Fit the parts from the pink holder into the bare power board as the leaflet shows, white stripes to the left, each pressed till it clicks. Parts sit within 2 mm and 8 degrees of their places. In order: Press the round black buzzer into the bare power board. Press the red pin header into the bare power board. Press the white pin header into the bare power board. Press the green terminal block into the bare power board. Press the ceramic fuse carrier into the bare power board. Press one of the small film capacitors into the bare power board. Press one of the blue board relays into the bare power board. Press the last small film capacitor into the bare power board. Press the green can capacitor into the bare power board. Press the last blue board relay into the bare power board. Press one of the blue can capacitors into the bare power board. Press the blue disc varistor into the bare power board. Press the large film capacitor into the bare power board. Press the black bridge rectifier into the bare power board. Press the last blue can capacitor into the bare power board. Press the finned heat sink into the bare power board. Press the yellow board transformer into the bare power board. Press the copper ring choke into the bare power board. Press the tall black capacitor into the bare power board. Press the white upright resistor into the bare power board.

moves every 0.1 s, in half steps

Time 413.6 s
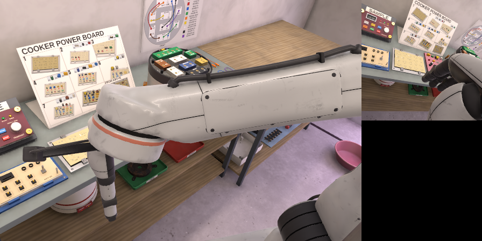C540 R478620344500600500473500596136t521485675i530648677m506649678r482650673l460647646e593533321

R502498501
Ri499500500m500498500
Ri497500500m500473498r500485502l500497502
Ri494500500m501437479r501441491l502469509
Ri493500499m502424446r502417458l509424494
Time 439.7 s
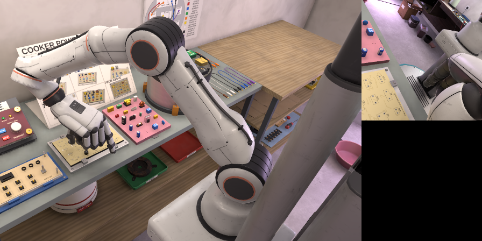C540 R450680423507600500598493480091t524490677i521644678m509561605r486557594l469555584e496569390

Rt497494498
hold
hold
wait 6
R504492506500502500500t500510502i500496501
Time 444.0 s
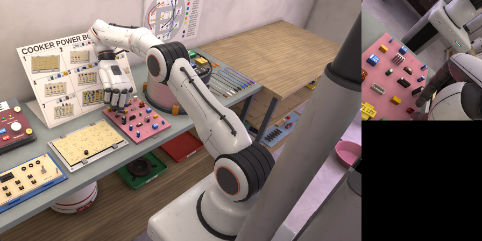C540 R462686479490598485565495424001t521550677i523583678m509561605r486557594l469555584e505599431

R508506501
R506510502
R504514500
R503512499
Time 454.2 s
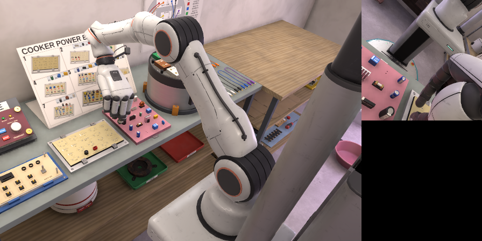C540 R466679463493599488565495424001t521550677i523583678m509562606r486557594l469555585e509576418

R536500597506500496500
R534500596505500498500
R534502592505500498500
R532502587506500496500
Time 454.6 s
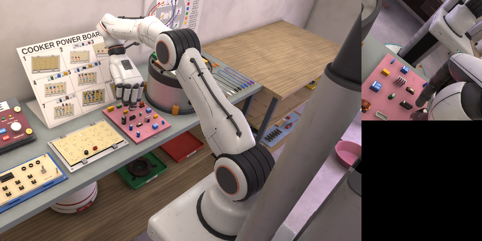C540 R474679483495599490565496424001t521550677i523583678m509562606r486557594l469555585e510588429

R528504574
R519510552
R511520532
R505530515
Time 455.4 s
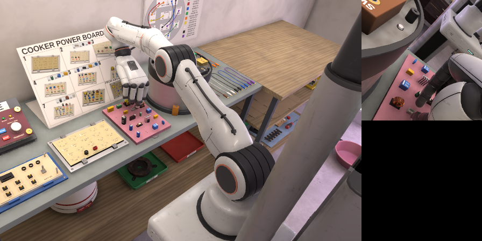C540 R478686494496600492565496424001t521550677i523583678m509562606r486557594l469555585e510603436

hold
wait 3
R501500496
hold
hold
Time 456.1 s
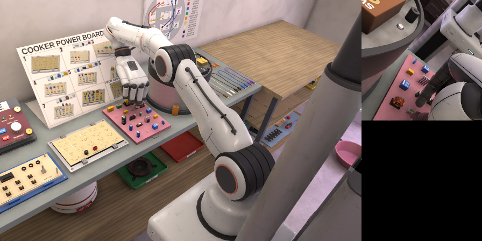C540 R478686494496600492565496424001t521550677i523583678m509562606r486557594l469555585e510602436

hold
R501504498
R501510498
R501514496
R503512499
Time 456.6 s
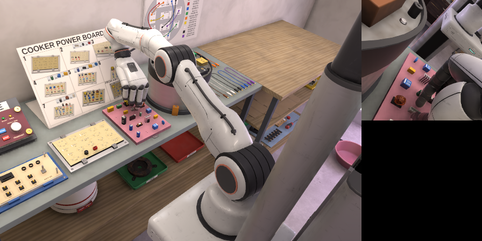C540 R477688494496600492565496424001t521550677i523583678m509562606r486557594l469555585e510603436

R503508499
hold
hold
hold
R501500498t500504499i500498500
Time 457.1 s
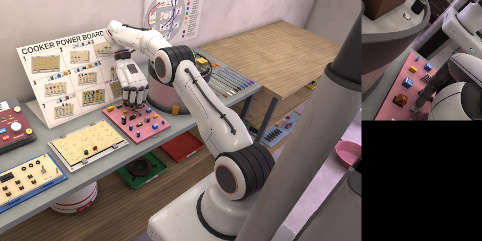C540 R478689494496600492565496424001t521550677i523583678m509562606r486557594l469555585e510604436

Rt500506499i500496500
Rt500506500i500495500
Ri501495500
Rt500501499i500498499m500500499r500500499l501500499
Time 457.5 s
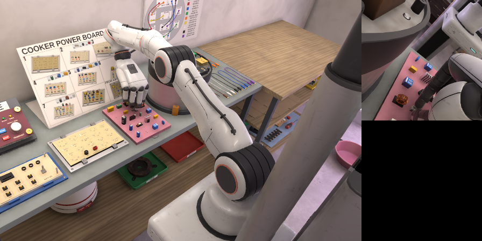C540 R477689494496600492565496424000t521554677i523580679m509562606r486557594l469555585e510604436

Rt500502498i500497498m500500496r500500496l501501497
Rt501505498i501495498m500499495l501501496
Ri501495499m500500495r500500496l500500496
Rm500500496r500501496l500501497
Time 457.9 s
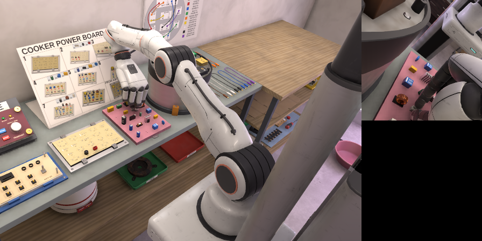C540 R477689494496600492565496424000t522554676i523579678m509562600r486557589l470556580e510604436

hold
Rt500504499m500500497r499501498l500501498
hold
R501490498
R501476498
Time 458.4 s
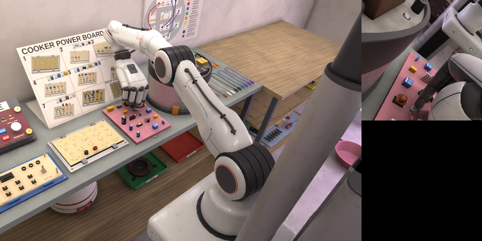C540 R477689494496600492565496424000t521554676i523579678m509562597r486558587l469557578e510603436

R501458498
R500448496500498500500
R497454490501492498500
R494470483501484498500
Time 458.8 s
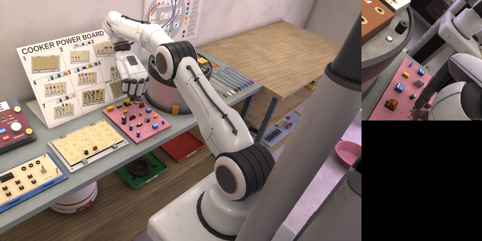C540 R477679493496600492567497426000t521554676i523579678m509562597r486558587l469557578e510599435

R487486472500470500500
R482496461498458499500
R476498450499446497500
R474498445501440498500
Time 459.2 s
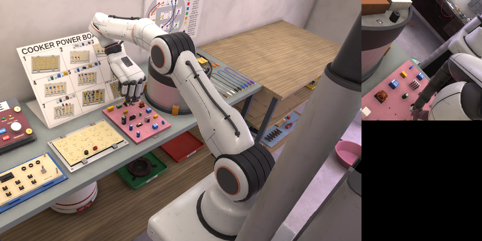C540 R473678486499600491586496449000t521554676i523579678m509562597r486558587l469557578e506589426

R470496442501436498500
R472496445501436498500
R472498445501436498500
R470498442501436498500
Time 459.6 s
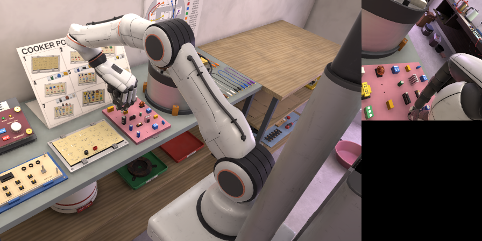C540 R467678474504600492600496496000t521554676i523579678m509562597r486558587l469557578e503575412

R472498445501438498500
R473498447501438498500
R474498445500438500500
R472496445500438500500
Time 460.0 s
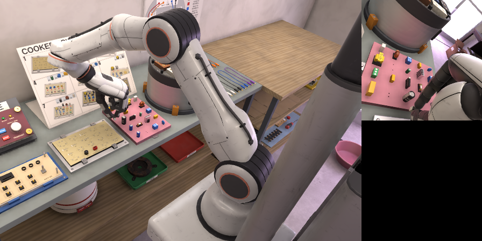C540 R460678462508600495590495542000t521554676i523579678m509562597r486558587l469557578e504565398

R472496443500436500500
R472498443500436500500
R474498445502436501500
R474498445502438501500t501505499
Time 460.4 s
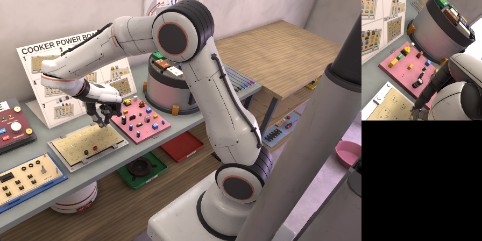C540 R454678450510600500560494580000t521554676i523579678m509562597r486558587l469557578e510556386

R474498443499438502500
R474498445499438502500
R475496446499438502500
R475496446499436502500
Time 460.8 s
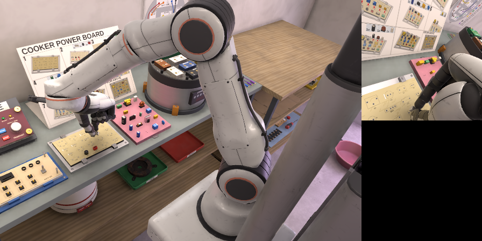C540 R447678438509599504515494599000t522554677i523579678m509562597r486558587l469557578e518550377

R475498448499436502500
R475498448499436502500
R475498448499438502500
R477498449499440504500
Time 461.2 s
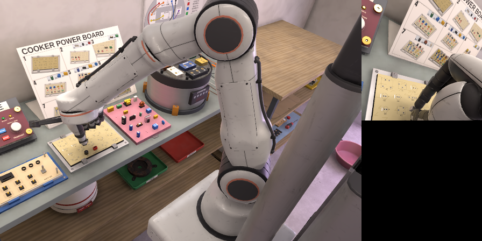C540 R441678426507599509467494594000t522554677i523579678m509562597r486558587l469557578e527545372

R480502456499448504500
R483508466499458504500
R487522478499472504500
R493532489499484502500
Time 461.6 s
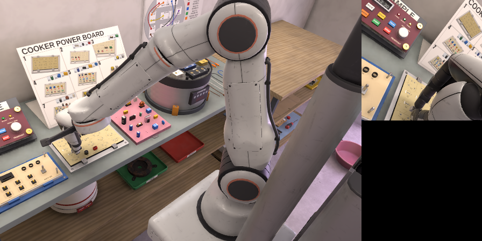C540 R437681418502599510438493578000t522554677i523579678m509562597r486558587l469557578e530544371

R499528497
R499518502
hold
R501500503499500502500
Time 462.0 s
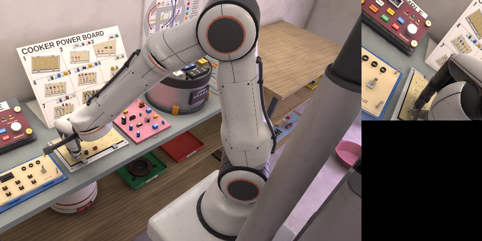C540 R436686417502599510436494577000t522554677i523579678m509562597r486558587l469557578e527545372

hold
R502498501499500502500
hold
hold
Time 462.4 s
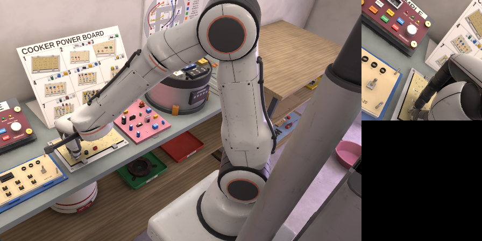C540 R436686417501600510436493577000t522554677i523579678m509562597r486558587l469557578e527545372

hold
hold
R503498503
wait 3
R504498495500498500500
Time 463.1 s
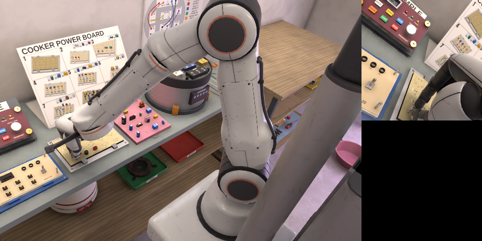C540 R436686418501600510436493577000t522554677i523579678m509562597r486558587l469557578e527545373

R507498492
R507496494500498500500
hold
R502500501
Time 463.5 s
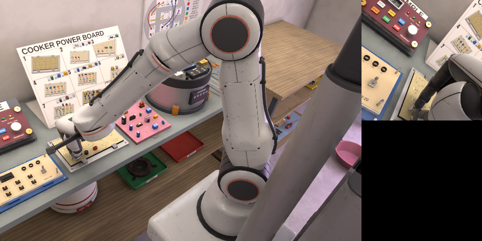C540 R437685416501600510435493576000t522554677i523579678m509562597r486558587l469557578e528545372

R502502501
R502502501
R502502501
R502502501
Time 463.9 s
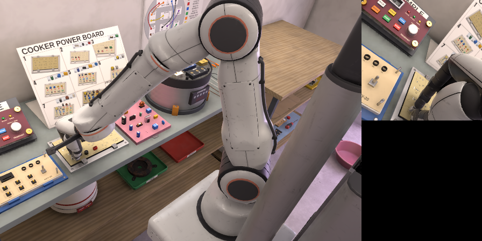C540 R437686417501600510435494576000t522554677i523579678m509562597r486558587l469557578e527545372

R502502501
hold
hold
R503500499
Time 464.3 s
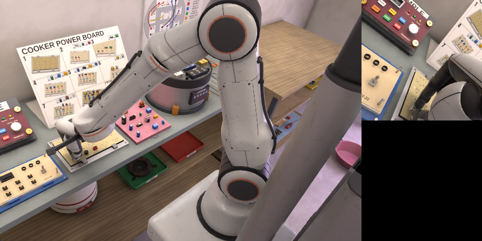C540 R437686417501600510435494576000t522554677i523579678m509562597r486558587l469557578e527545372

Rt501504499i500497499
Rt500501500i500499500
Rt500499500i500501500
Rt500499500i500501500
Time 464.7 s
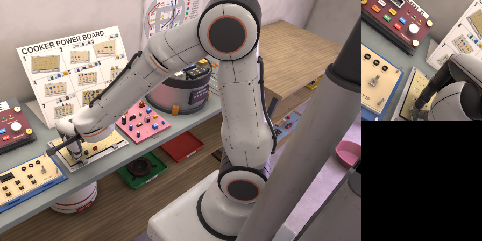C540 R437686416501600510435493576000t522553677i523579679m509562597r486558587l469557578e527545372

Rt500498500i500502500
Rt500498500i500503500
Rt500494500i499506500m500500501r500500501l500500501
Rt500495500m500500503r500500503l500500502
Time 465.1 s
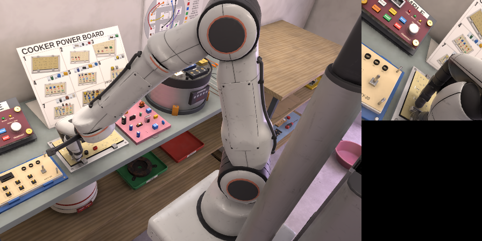C540 R437687416501600510435494576001t521550677i523582678m509562597r486558587l469557578e527545372

Rt500497500m500499505r500498504l500500502
Rm500499505r500499504l501500502
Rm500500503r500500503l501500502
Rm500500503r500500503l500500502
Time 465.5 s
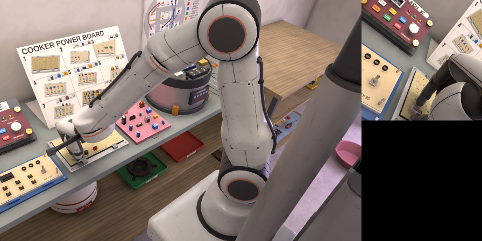C540 R437687416501600510435494576005t521547677i522586678m509561603r486557592l469557581e527545372

Rr500500502l500500502
R502494501m500500502l501499502
R502492501l501499501
R501492503499500497500l501499501
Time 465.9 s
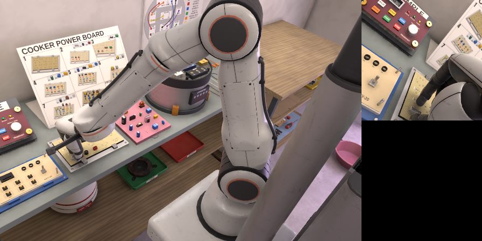C540 R437686416502600510435494576005t521547677i522586678m509561605r486557594l469556584e528545372

R498494506497500497500
R491492512497500497500
R487490517
R490494515l500500501
